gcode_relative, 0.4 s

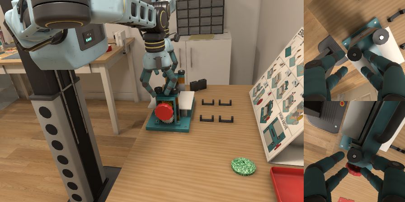R 373 -105 944, -1 0 -100, 92 39 0, 36, tips 19 -26 131, 19 26 131, -19 20 130, -19 -20 130. L 355 66 944, 0 0 -100, 81 -59 0, 33, tips 18 24 131, 19 -25 131, -19 -21 131, -19 21 131. Base. Camera 546 -757 1257, -26 85 -46, 96 24 -10

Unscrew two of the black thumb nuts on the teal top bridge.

T1 G91 G1 X-4.2 Y-1.1 Z0.5 A0.0 B0.1 C-15.0 S34.8
T1 M100 (ring) 0.0 -1.5 0.2
T2 G91 G1 X-3.4 Y3.0 Z-0.5 A0.0 B0.1 C-15.0 S33.6
T2 M100 (middle) 0.0 -2.1 0.2
T2 M100 (ring) 0.0 2.2 0.2
